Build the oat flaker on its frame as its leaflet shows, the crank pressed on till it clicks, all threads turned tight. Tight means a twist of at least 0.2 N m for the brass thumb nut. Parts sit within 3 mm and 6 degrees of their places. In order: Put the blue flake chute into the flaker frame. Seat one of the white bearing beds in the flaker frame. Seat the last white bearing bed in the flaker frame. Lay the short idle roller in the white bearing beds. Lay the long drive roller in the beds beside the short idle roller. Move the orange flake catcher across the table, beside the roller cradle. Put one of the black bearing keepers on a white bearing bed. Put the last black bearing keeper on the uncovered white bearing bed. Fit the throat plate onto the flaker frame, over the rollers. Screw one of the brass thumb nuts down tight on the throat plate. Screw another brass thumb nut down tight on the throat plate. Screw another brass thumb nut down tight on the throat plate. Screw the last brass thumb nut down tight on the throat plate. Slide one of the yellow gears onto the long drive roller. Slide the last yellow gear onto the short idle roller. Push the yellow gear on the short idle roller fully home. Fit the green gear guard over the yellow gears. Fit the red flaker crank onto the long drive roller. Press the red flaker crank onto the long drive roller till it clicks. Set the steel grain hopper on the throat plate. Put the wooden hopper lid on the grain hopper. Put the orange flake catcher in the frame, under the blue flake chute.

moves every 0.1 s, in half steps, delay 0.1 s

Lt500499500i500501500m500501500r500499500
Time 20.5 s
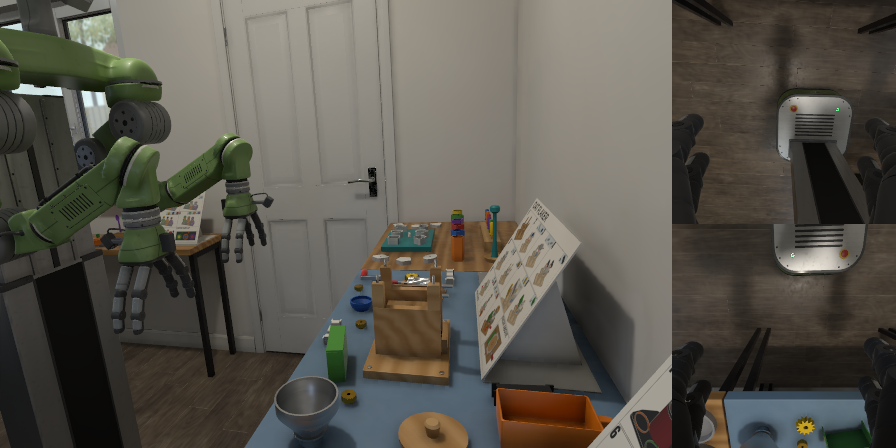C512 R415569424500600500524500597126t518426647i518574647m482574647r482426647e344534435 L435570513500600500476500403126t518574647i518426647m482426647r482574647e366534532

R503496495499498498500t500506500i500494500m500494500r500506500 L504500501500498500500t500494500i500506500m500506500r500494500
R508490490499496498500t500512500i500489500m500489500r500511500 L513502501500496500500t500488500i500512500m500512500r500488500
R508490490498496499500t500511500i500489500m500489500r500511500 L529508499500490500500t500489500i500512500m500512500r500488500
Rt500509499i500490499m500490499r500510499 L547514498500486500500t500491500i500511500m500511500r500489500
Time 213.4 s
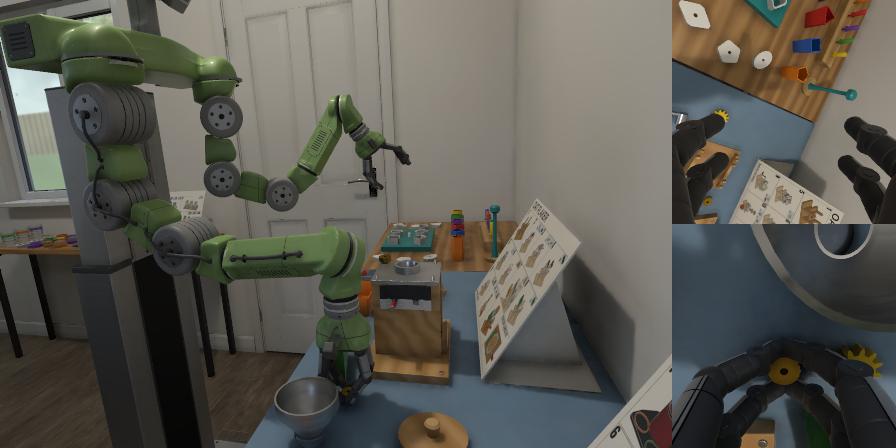C512 R497610413500600500403500524000t519494647i518506647m482506647r482495647e425546442 L540534577557581513579442518098t519557647i518443647m482443647r482557647e455541557

R520418513500470500500
R537410521500450500500
R551408528500432500500
R556410533500422500500
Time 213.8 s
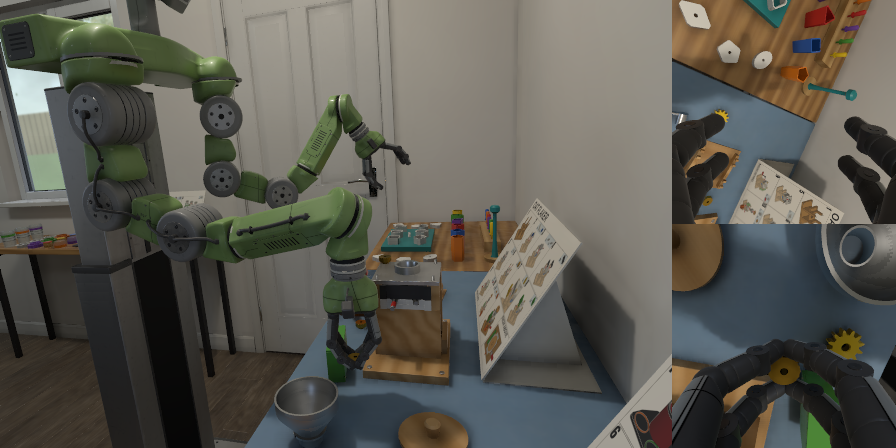C512 R502593417501600500400501498000t519494647i518506647m482506647r482495647e428540442 L540534577557581513579442518098t519557647i518443647m482443647r482557647e455541557

R557412535500420500500
R556420533501420502500
R556426533500420500500
R556434533502420499500
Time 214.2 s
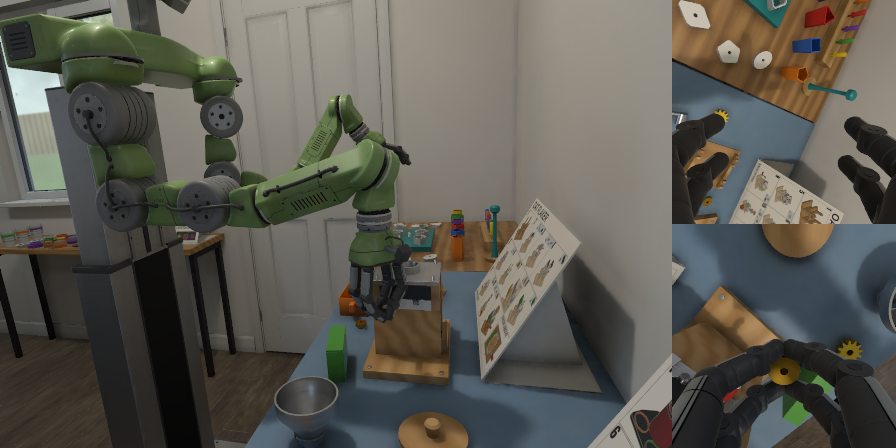C512 R515576423500600500417500444000t519494647i518506647m482506647r482495647e439527442 L540534577557581513579442518098t519557647i518443647m482443647r482557647e455541557

R555442535502420499500
R556452533499422498500
R556460533499420498500
R556466531501420498500
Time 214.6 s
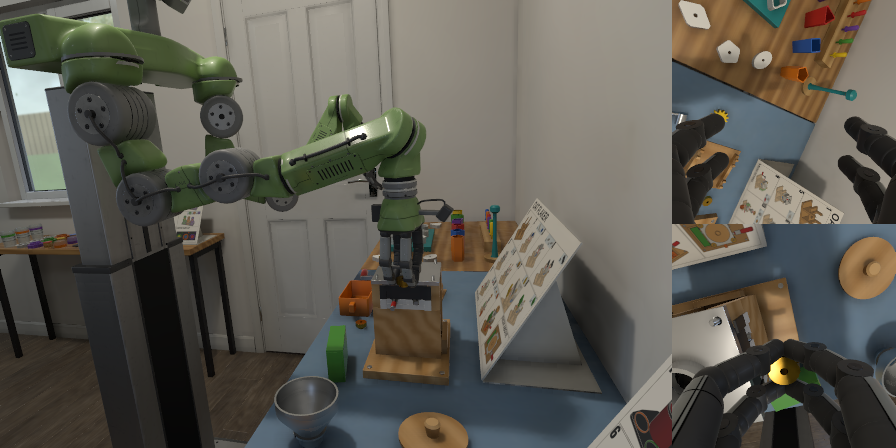C512 R527565430500600500461500408000t519494647i518506647m482506647r482495647e450515443 L540534577557581513579442518098t519557647i518443647m482443647r482557647e455541557

R554470531501422498500
R549480528499428498500
R542490526499440498500
R524508514501464498500
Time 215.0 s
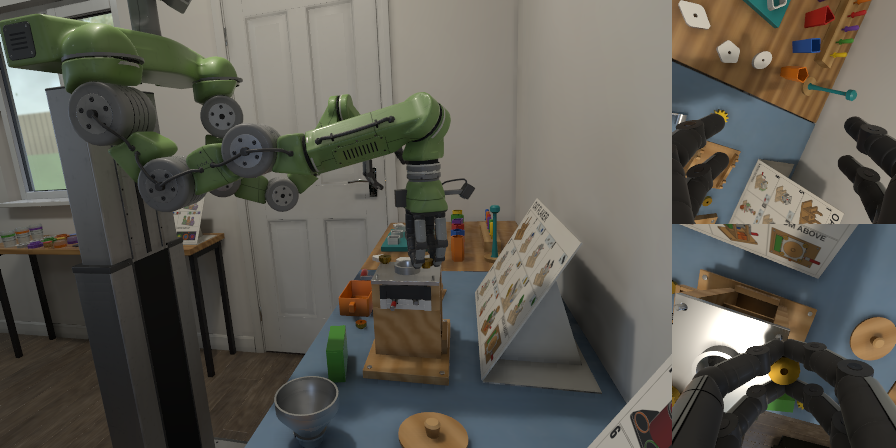C512 R538560437499600500514500401000t519494647i518506647m482506647r482495647e461505446 L540534577557581513579442518098t519557647i518443647m482443647r482557647e455541557

R507520504501484498500
R498518499
hold
hold
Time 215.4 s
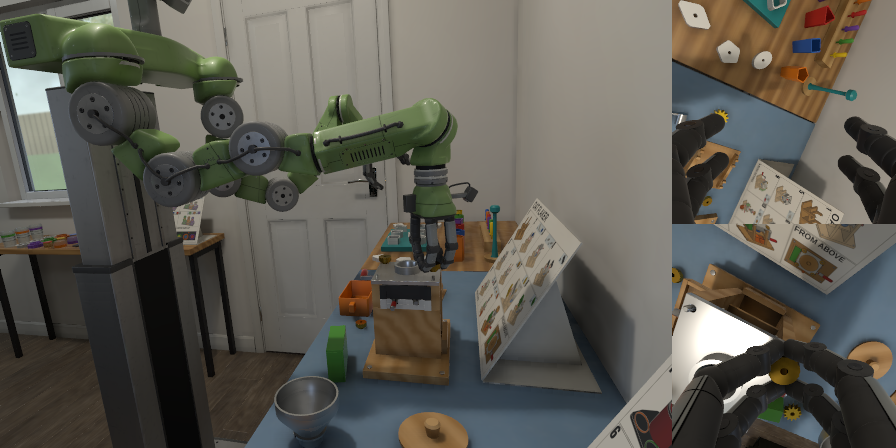C512 R541563438500600500526500403000t519494647i518506647m482506647r482495647e464504446 L540534577557581513579442518098t519557647i518443647m482443647r482557647e455541557

hold
hold
R498500499e504508499
R497504497e504516499 Le504500501
R495506497
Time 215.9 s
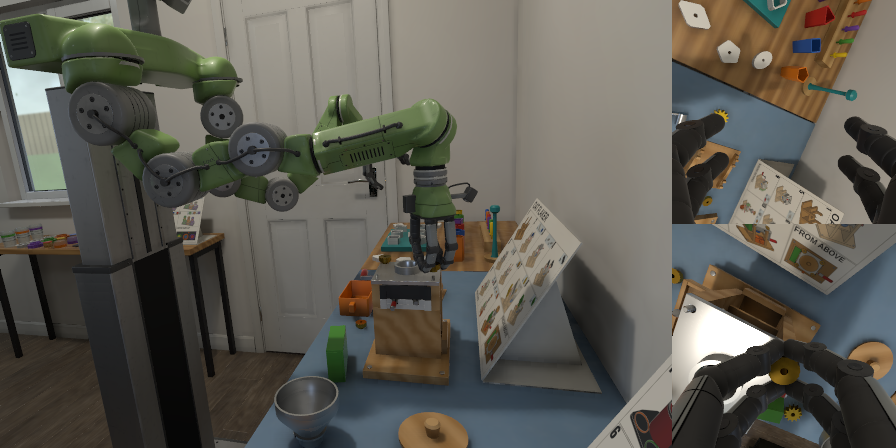C512 R541563438500600500525500403000t519494647i518506647m482506647r482495647e464505446 L540534577557581513579442518098t519557647i518443647m482443647r482557647e455541557

R496508499
R496512499
R498512499
R498510499
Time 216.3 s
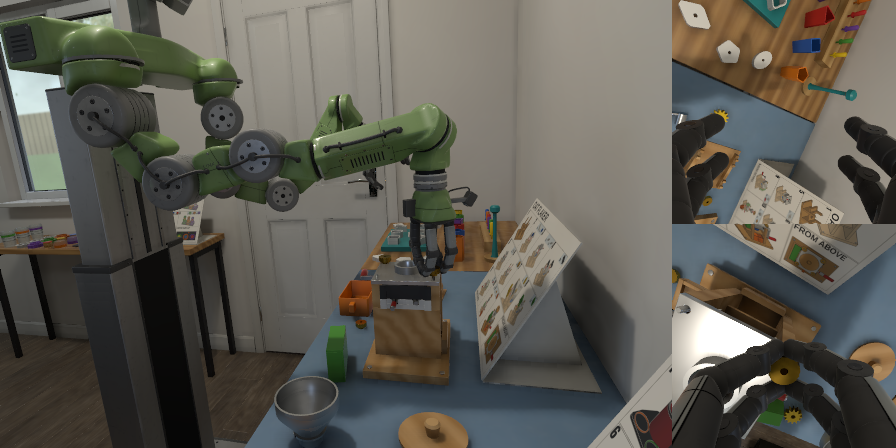C512 R541566438500600500525500403000t519494647i518506647m482506647r482495647e464507446 L540534577557581513579442518098t519557647i518443647m482443647r482557647e455541557

hold
Ri500492496m500491496r500509496
Ri500491496m500490496r500510496
Rt500505498i500492497m500492497r500508497
R496502499500508500500t500508496i500488494m500487494r500513494
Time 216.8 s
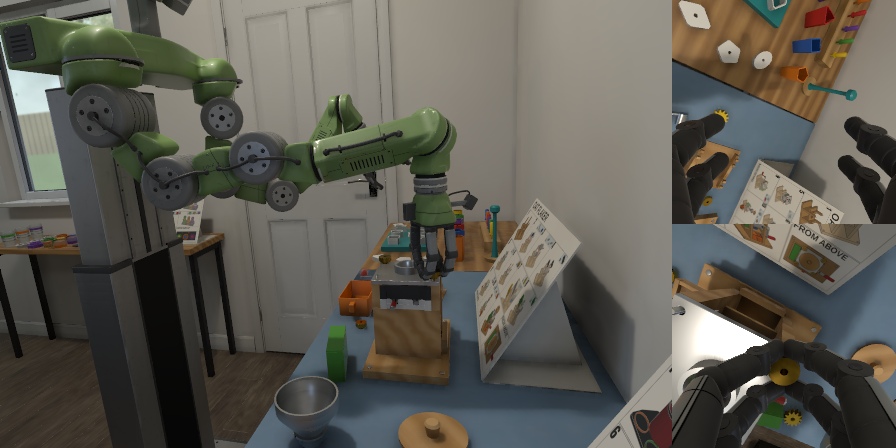C512 R541567438500600500525500403000t519494647i518506647m482506647r482495647e464508446 L540534577557581513579442518098t519557647i518443647m482443647r482557647e455541557

R498502499500550500500t500518490i500474485m500473484r500527484
R498500499500594500500t500530480i500459469m500458468r500541468
R498498499500618500500t499533474i500455459m500454457r500545457
R498498499500624500500
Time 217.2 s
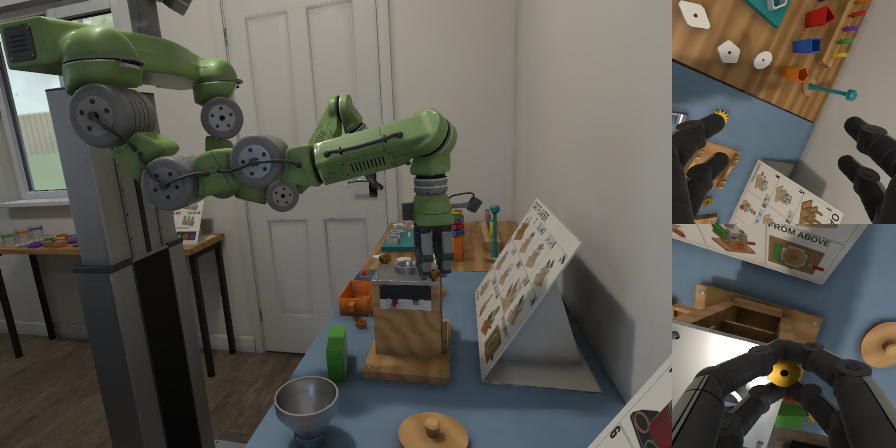C512 R541567438500600500492500400000t519497645i518503645m482504646r482497646e464510446 L540534577557581513579442518098t519557647i518443647m482443647r482557647e455541557

R498498499500624500500
R498498499500624500500
R498498499500624500500r500544459
R498498499500624500500
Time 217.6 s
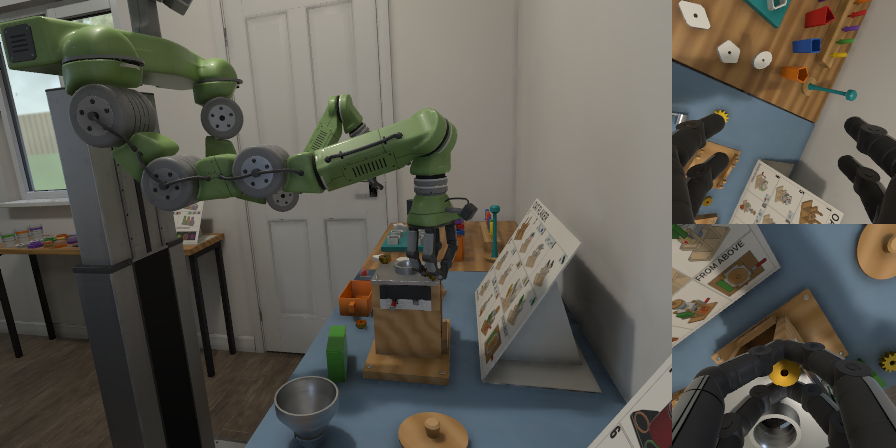C512 R541567438500600500418500443000t519496645i518504645m482504646r482498645e464515446 L540534577557581513579442518098t519557647i518443647m482443647r482557647e455541557

R498498499500624500500
R498498499500624500500
R498498499500626500500
R496498499500624500500
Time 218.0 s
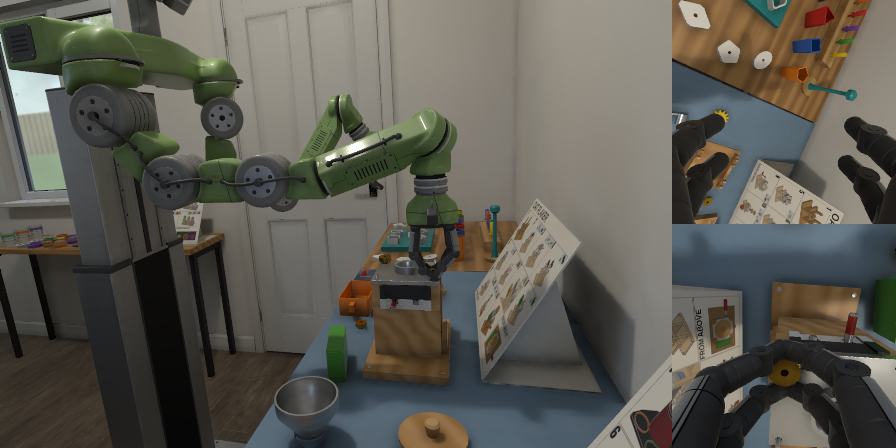C512 R541567438500600500404500528000t519497645i518503645m482505647r482498645e465519446 L540534577557581513579442518098t519557647i518443647m482443647r482557647e455541557

R496498501500624500500m500452456
R498498501500624500500
R498498499500624500500
R496498501500624500500
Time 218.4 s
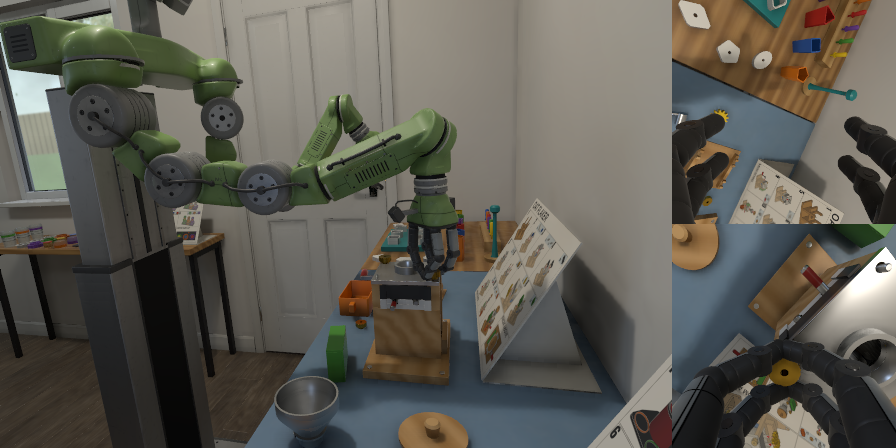C512 R541567438500600500462501592000t519496645i518503645m482505647r482499644e466522446 L540534577557581513579442518098t519557647i518443647m482443647r482557647e455541557

R498498501500624500500
R498498501502624499500m500452455
R498498499502624499500
R498498499500624500500
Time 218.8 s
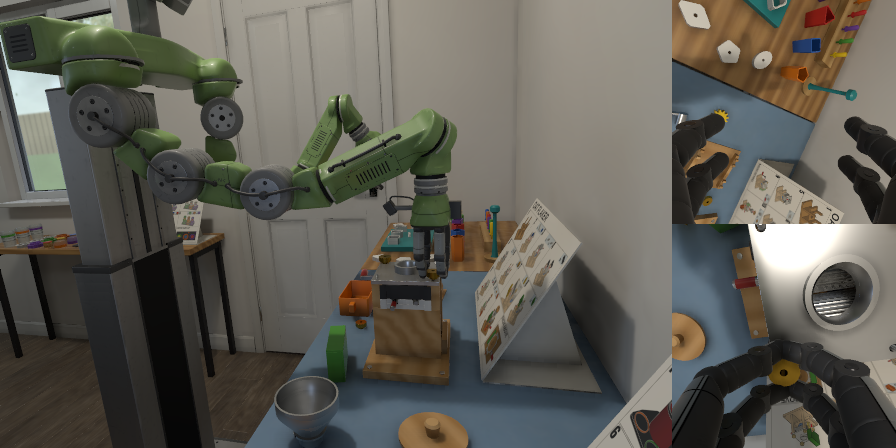C512 R541567438500600500548500588000t519496645i518502645m482506647r482499644e466525446 L540534577557581513579442518098t519557647i518443647m482443647r482557647e455541557

R498498499500624500500
R498498501500624500500
R498498499500624500500
R498498499499616498500i500456460r500542461
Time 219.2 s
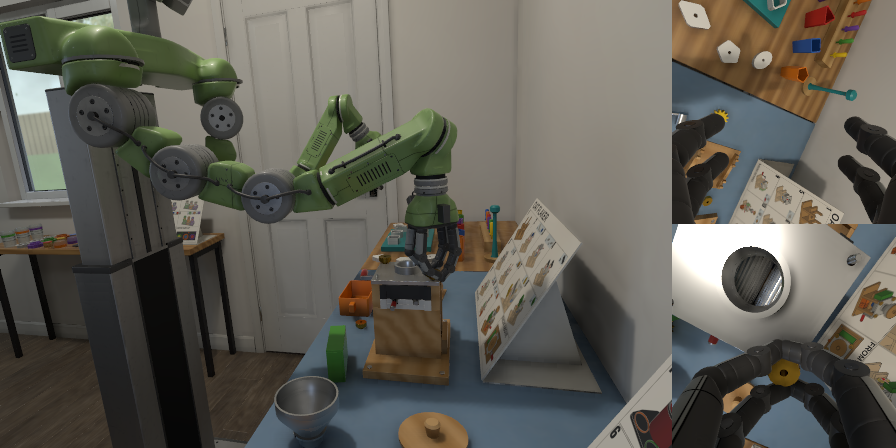C512 R541567438500600500598500518000t519495646i518502645m482507648r482500644e467526446 L540534577557581513579442518098t519557647i518443647m482443647r482557647e455541557

R498498499499578498500t500526483i500466474m500460469r500532475
R498498499500526500500t500506495i500491493m500485489r500508494
R498498499500460500500t500491500i500511501m500506498r500487502
R498498499500406500500t499490501i500513502m500508499r500485503
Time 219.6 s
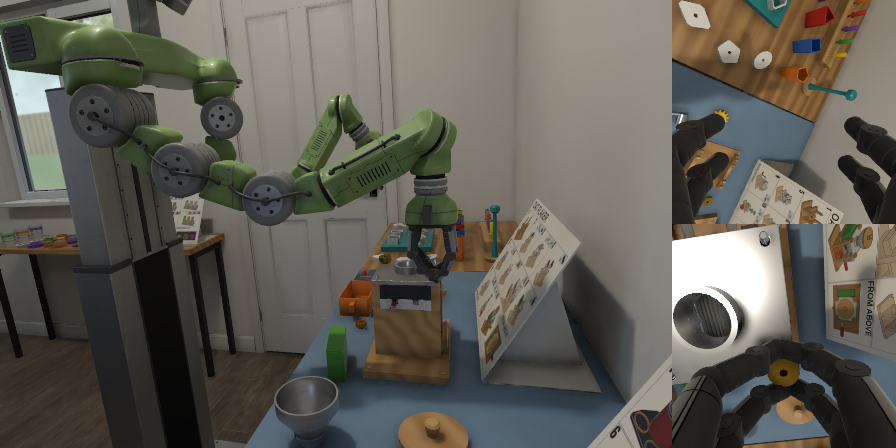C512 R541567438500600500593500464000t519494646i518503645m482508648r482499644e467527446 L540534577557581513579442518098t519557647i518443647m482443647r482557647e455541557

R496498501500380500500t499488503i500515504
R494498500500376500500t500493502i500510502r500491502
R494498500500376500500t500499500i500503500r500497500
R496498499500376500500
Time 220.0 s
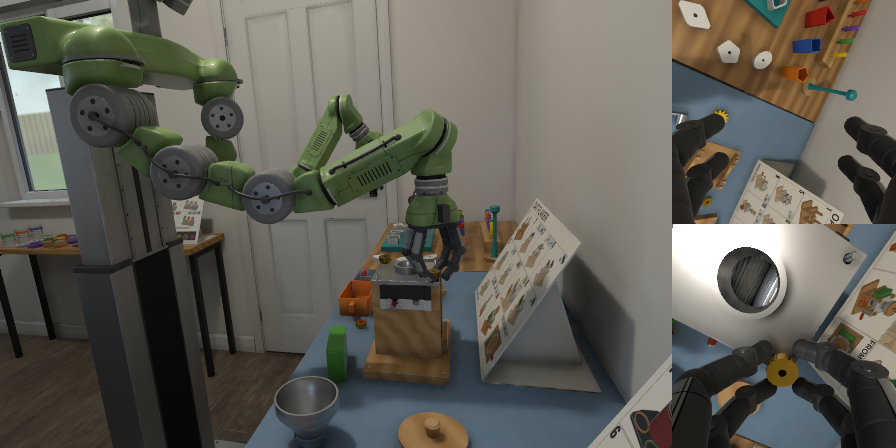C512 R541567438500600500593500538017t518483647i518516647m482515646r482485647e467526446 L540534577557581513579442518098t519557647i518443647m482443647r482557647e455541557

R498498499500376500500i500499500
R498500499500376500500
R496500499500376500500
R496498499500376500500
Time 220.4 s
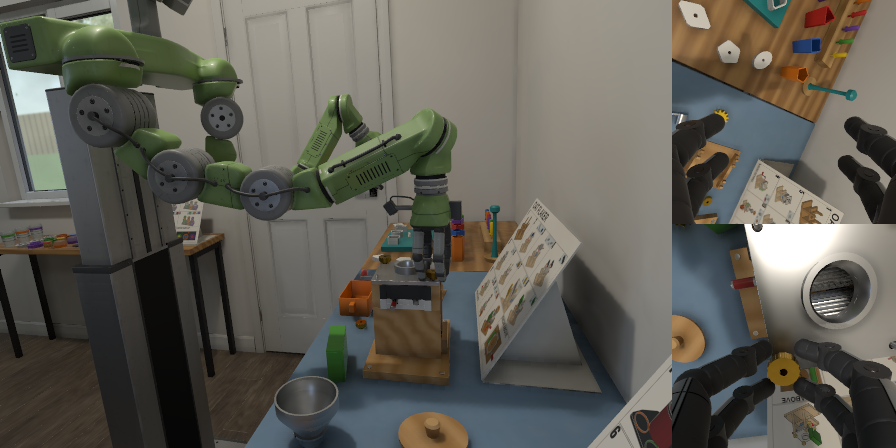C512 R541567438500600500529500596017t518484647i518516647m482516647r482484646e466524446 L540534577557581513579442518098t519557647i518443647m482443647r482557647e455541557

R496498499500376500500
R498498499500376500500
R496498501500374500500
R496498501499376498500
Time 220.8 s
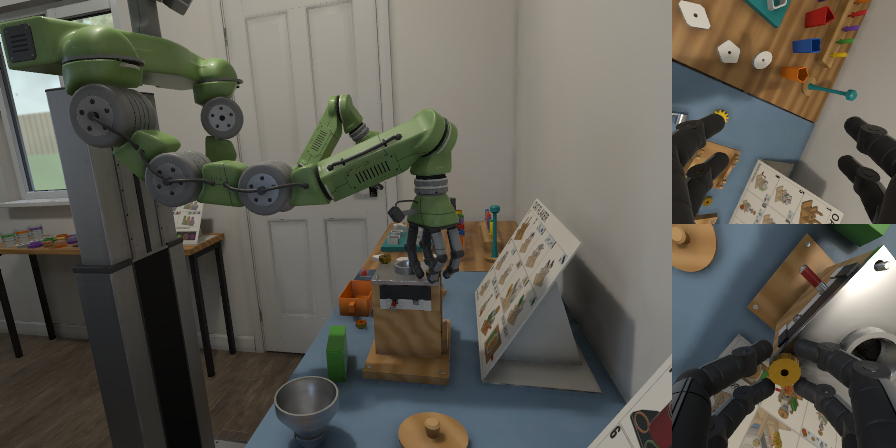C512 R541567438500600500444500583017t518484647i518516647m482516647r482484646e466522446 L540534577557581513579442518098t519557647i518443647m482443647r482557647e455541557

R496498499499376498500
R498498499500376500500
R498498499500376500500
R498498499499376498500t500503500i500497500m500497500r500502500
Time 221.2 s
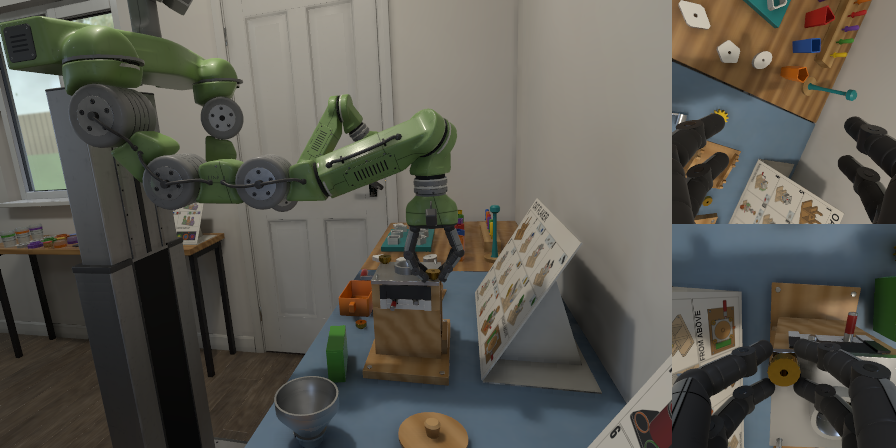C512 R541568438500600500400500508017t518484647i518516647m482516647r482484646e465519446 L540534577557581513579442518098t519557647i518443647m482443647r482557647e455541557

R496498499499376498500t500505500i500495500m500495500r500505500
R496498499500376500500i500495500m500495500
R496498499500376500500t500505500i500495500m500495500r500505500
R498498499500384500500t500505500i500495500m500495500r500505500
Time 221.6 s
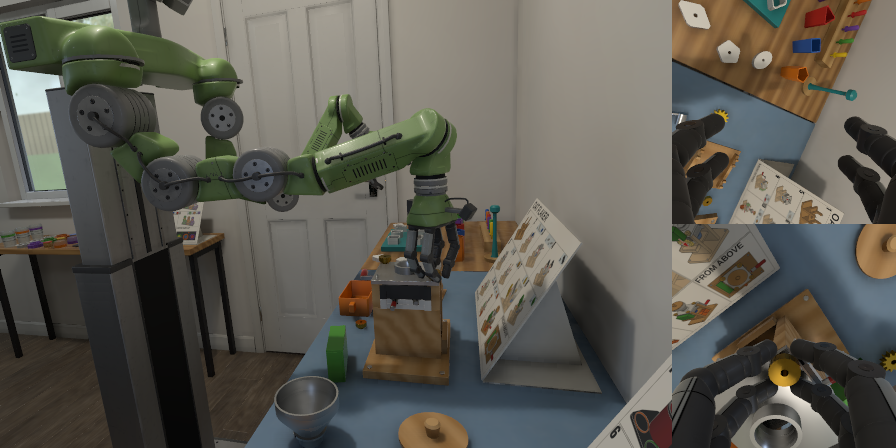C512 R541567438500600500431500427009t518488647i518512647m482512647r482487646e464515446 L540534577557581513579442518098t519557647i518443647m482443647r482557647e455541557

R498498499500424500500t500505500i500495500m500495500r500505500
Rt500505500i500495500m500495500r500505500
Rt500501499i500498499m500498499r500501499
Rt500513494i500480490m500480490r500519491
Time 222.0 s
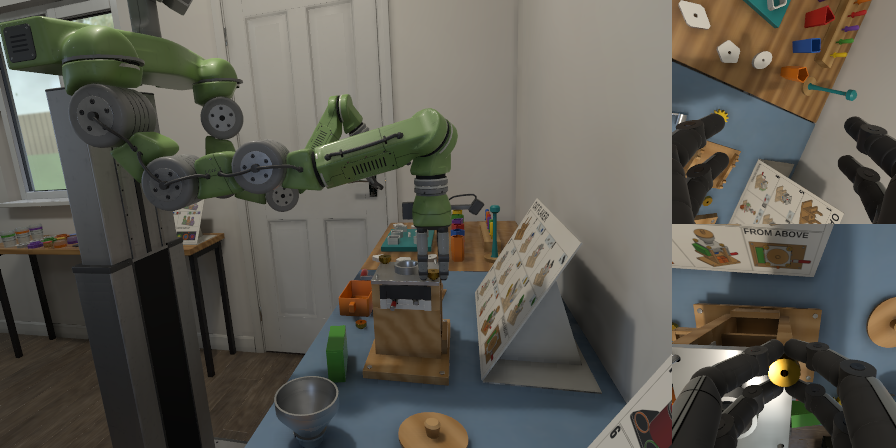C512 R541567438500600500480500402000t518493647i518508647m482508647r482492647e464512446 L540534577557581513579442518098t519557647i518443647m482443647r482557647e455541557

Rt500525485i500464476m500464476r500535477
Rt500533477i500455463m500455463r500544464
R498498499499512498500t500528481i500462470m500462470r500537471
R498498499499552498500t500525484i500466475m500466475r500534476
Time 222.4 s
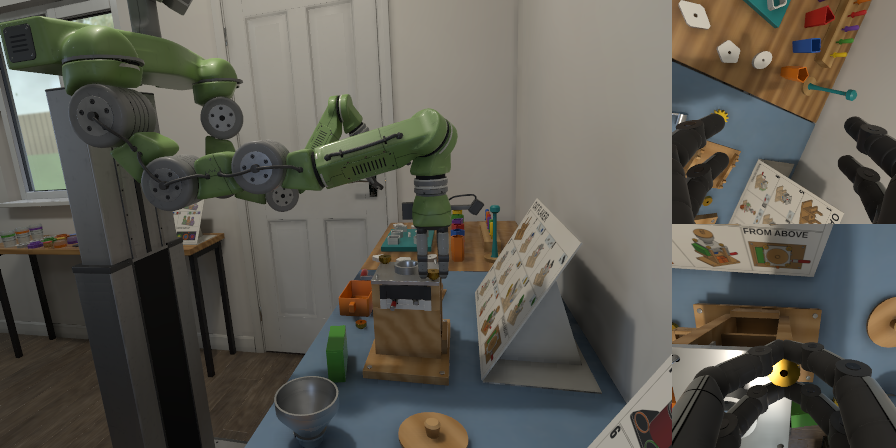C512 R541567438500600500480500402000t519496645i518503645m482503645r482496645e464512446 L540534577557581513579442518098t519557647i518443647m482443647r482557647e455541557

R498498501500596500500t500525483i500465473m500464472r500536473
R498498501500618500500t499529479i500461468m500460467r500539469
R498498499500622500500t499532475i500457462m500456461r500542463
R498498499500624500500t499534474i500456460m500455459r500544461
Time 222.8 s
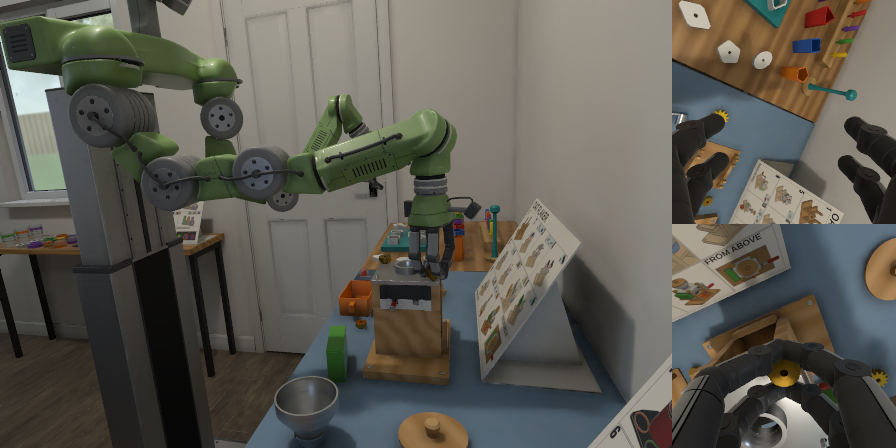C512 R541567438500600500430500428000t519496646i518503645m482504645r482497645e464515446 L540534577557581513579442518098t519557647i518443647m482443647r482557647e455541557

R498498499500624500500m500455458
R498498501500624500500
R498498499500624500500
R498498499499624498500m500454458
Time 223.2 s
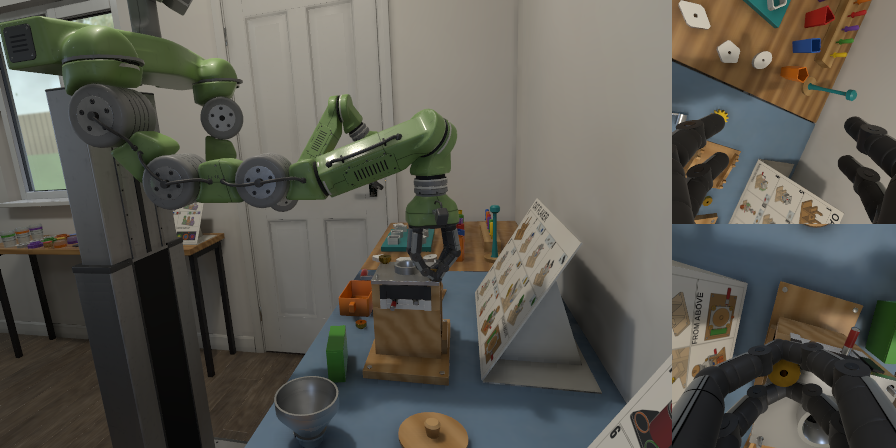C512 R541567438500600500400500508000t519496646i518502644m482504646r482497645e465519446 L540534577557581513579442518098t519557647i518443647m482443647r482557647e455541557

R498498499499622498500
R498498499502622499500t499534473r500542462
R498498499502624499500
R498498499500624500500
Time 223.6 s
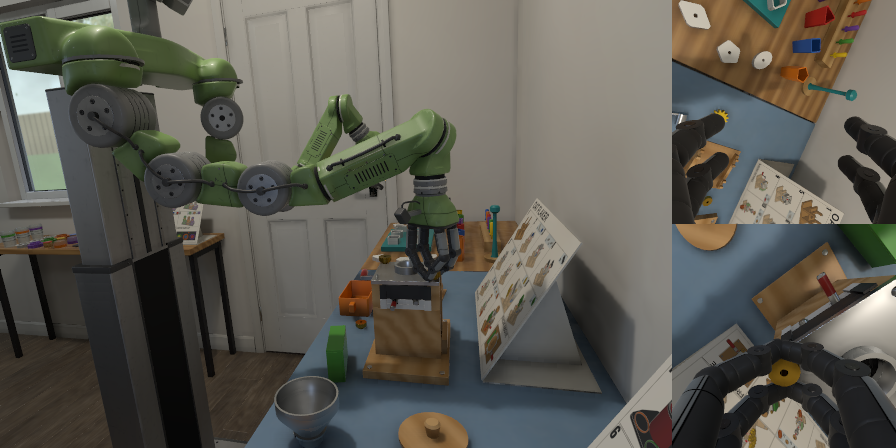C512 R541568438501600500443501582000t519495646i518502644m482504646r482498644e466523446 L540534577557581513579442518098t519557647i518443647m482443647r482557647e455541557

R498498501500624500500m500454457
R498496501500624500500
R498496499500622500500i500459463
R498496499502622499500
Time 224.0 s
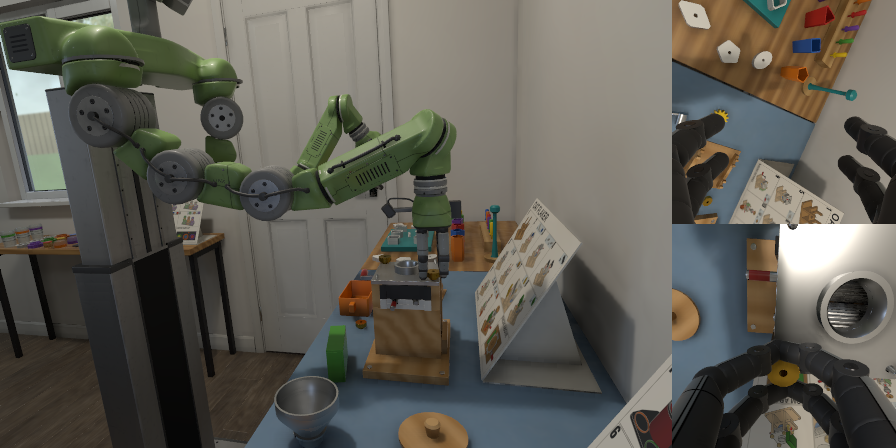C512 R541568438500600500528500596000t519495646i518500643m482505646r482498644e466525446 L540534577557581513579442518098t519557647i518443647m482443647r482557647e455541557

R498496499502624499500
R496496499500624500500
R496496499500624500500
R496496499500624500500
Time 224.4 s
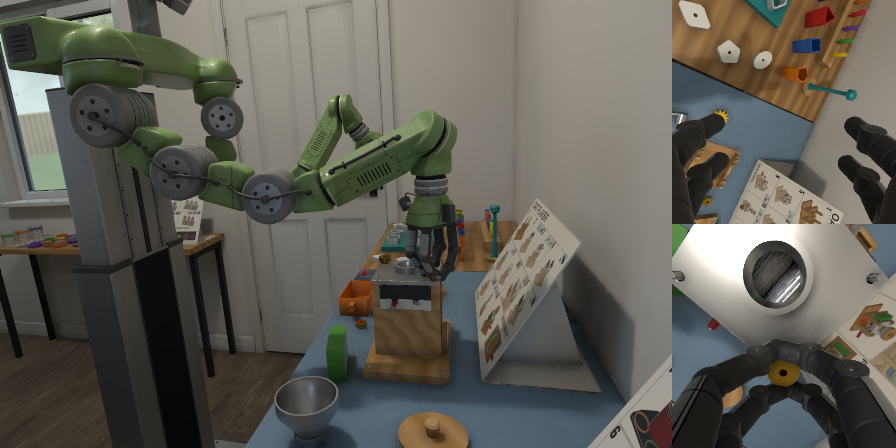C512 R541568438500600500592500539000t519494646i518501643m482504646r482499644e467526446 L540534577557581513579442518098t519557647i518443647m482443647r482557647e455541557

R496496499500616500500t499536473i500459464m500454458r500541463
R496496499499576498500t499527482i500469477m500463472r500531476
R496496501499526498500t499508494i500493495m500487491r500507494
R498498499500460500500t499493500i500513503m500507499r500488503
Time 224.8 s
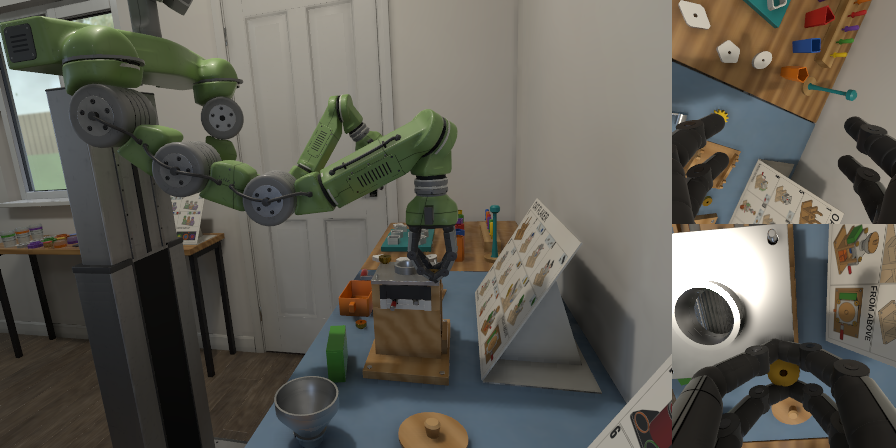C512 R541568438500600499594500465000t519493647i518501643m482506647r482499643e467527446 L540534577557581513579442518098t519557647i518443647m482443647r482557647e455541557

R498498499500408500500t500492499i500515503m500511500r500485503
R496496499500382500500t500493501r500486504
R494500500500376500500t500496500i500509502r500490502
R496500499501374502500i500504501r500497501
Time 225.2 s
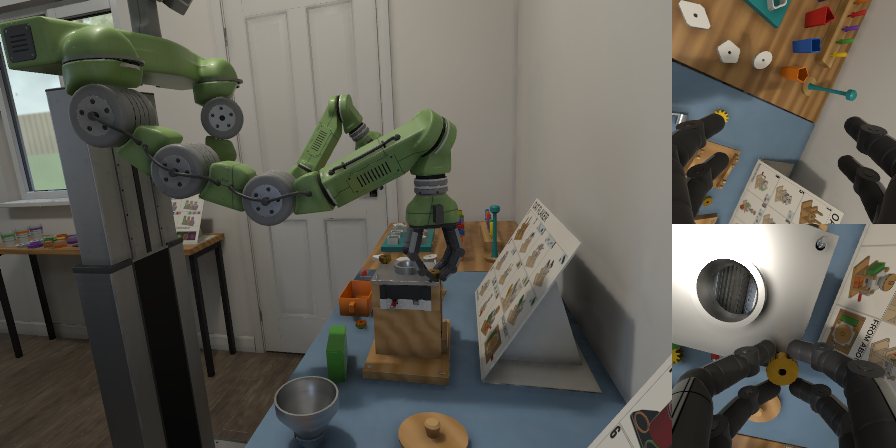C512 R541567438501600499599499515012t519485646i518513646m482514646r482487646e467527446 L540534577557581513579442518098t519557647i518443647m482443647r482557647e455541557

R498500499501374502500i500501501
R498498499500376500500
R496498499500376500500
R496498501500376500500
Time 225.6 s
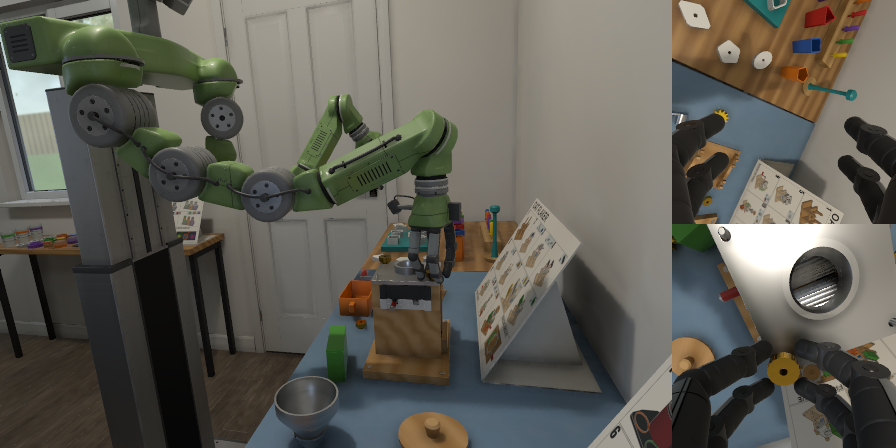C512 R541568438500600500550500587017t518484646i518516647m482516647r482484647e467525446 L540534577557581513579442518098t519557647i518443647m482443647r482557647e455541557

R496498501500376500500
R496498499500376500500
R496498499500376500500
R498498499500376500500
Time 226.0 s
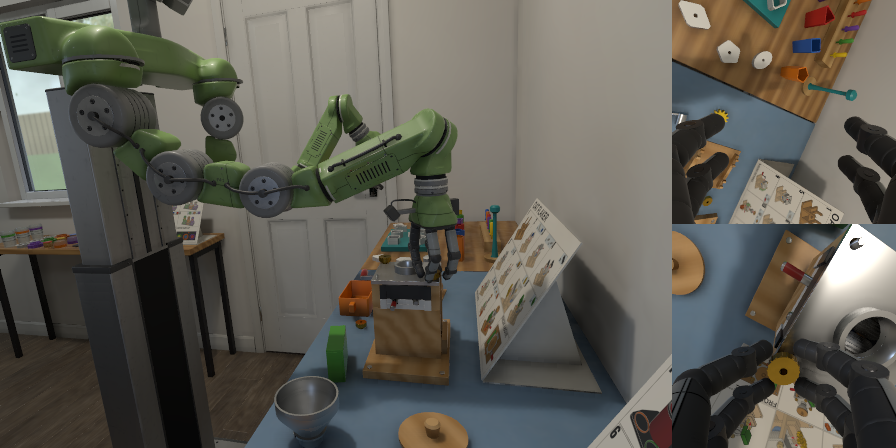C512 R541568438500600500463500593016t518484646i518516647m482516647r482484647e466523446 L540534577557581513579442518098t519557647i518443647m482443647r482557647e455541557

R498498499499374498500
R496500499499376498500
R496498499500376500500
R496498499500376500500
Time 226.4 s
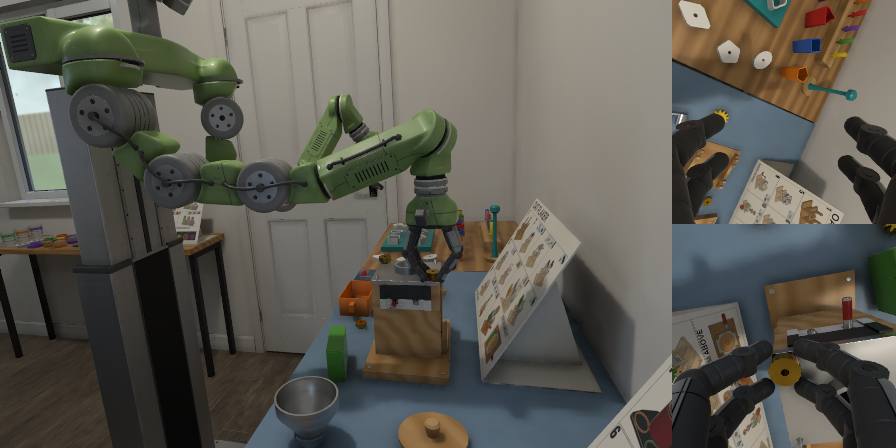C512 R541568438501600500405501530016t518484646i518516647m482516647r482484647e465521446 L540534577557581513579442518098t519557647i518443647m482443647r482557647e455541557

R498498499500376500500t500502501i500496500m500497500r500503500
R498498499500376500500t500504501i500494500m500495500r500505500
R498496499500374500500t500504500i500494500r500505500
R496498499499376498500t500506500i500494500m500495500r500506500
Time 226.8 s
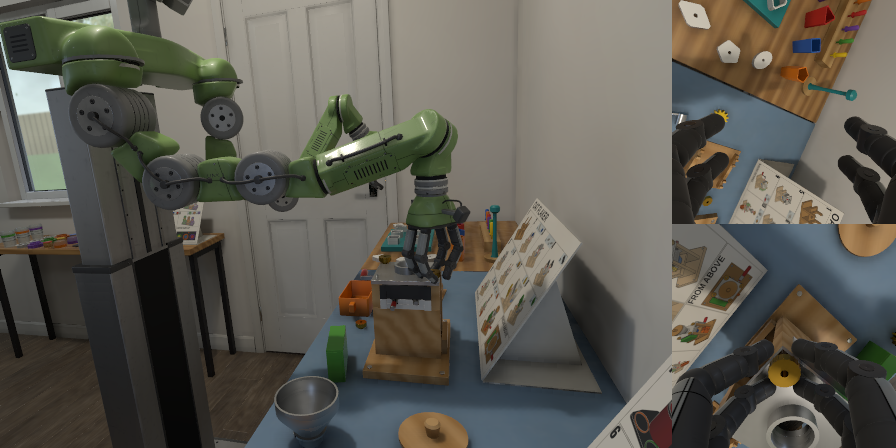C512 R541568438500600500417500444012t518486647i518513647m482514647r482486647e465517446 L540534577557581513579442518098t519557647i518443647m482443647r482557647e455541557

R496498499499384498500t500506500i500494500m500495500r500506500
R496498499500426500500t500505500i500494500m500495500r500506500
R498498499500470500500t500505500m500495500r500505500
Rt500507497i500489495m500491496r500511495
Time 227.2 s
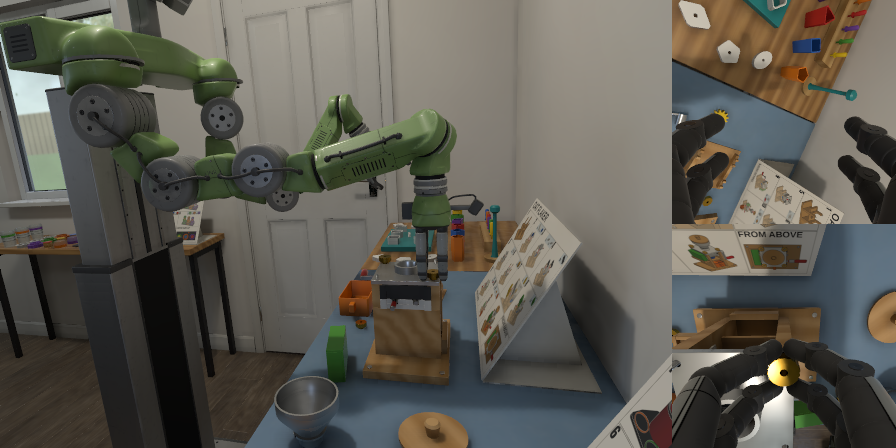C512 R541567438500600500478500402000t518492647i518507648m482509647r482492647e464513446 L540534577557581513579442518098t519557647i518443647m482443647r482557647e455541557

Rt500521488i500469481m500472483r500530482
Rt500529481i500460470m500462472r500539471
R498498499500504500500t500525483i500464472m500466475r500535474
R498498501500512500500i500464473m500466476
